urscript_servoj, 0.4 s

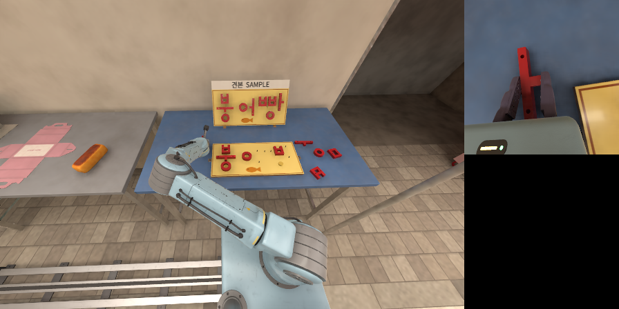R joints -64 75 -51 91 -28 -12 -83, 674 305 819, 78 -3 -63, -4 -100 1, 31. Torso joints 534. Camera 15 180 1515, 62 -3 -78, -6 -100 0
servoj([-1.1213, 1.3083, -0.8954, 1.5883, -0.4871, -0.2028, -1.4479])
rq_move(147)
set_torso([0.534])

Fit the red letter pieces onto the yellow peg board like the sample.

servoj([-1.1197, 1.2268, -0.8906, 1.6325, -0.5357, -0.1934, -1.4682])
rq_move(255)
